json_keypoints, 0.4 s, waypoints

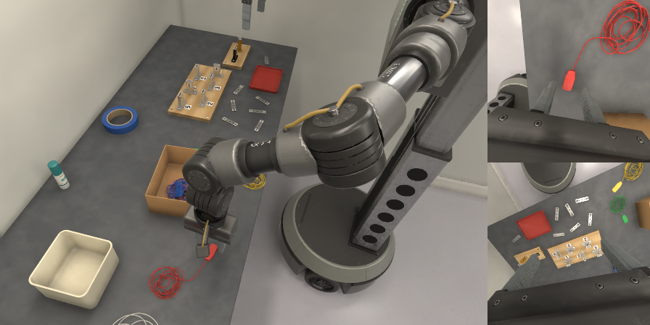R 510 89 332, 0 0 -100, 0 100 0, 110. L 381 651 44, 0 0 -100, 100 3 0, 44. Camera 212 991 790, 20 -62 -76, -93 -37 6
{"right": {"points": [510.1, 89.0, 451.6, 510.0, 23.8, 331.7, 510.1, 153.8, 331.5]}, "left": {"points": [380.8, 651.3, 163.6, 412.5, 652.0, 43.6, 348.9, 650.0, 43.6]}}

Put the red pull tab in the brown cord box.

{"right": {"points": [510.0, 88.3, 450.8, 509.9, 23.2, 330.9, 510.0, 153.2, 330.8]}, "left": {"points": [380.5, 653.2, 135.6, 412.0, 652.8, 15.5, 348.4, 652.7, 15.7]}}
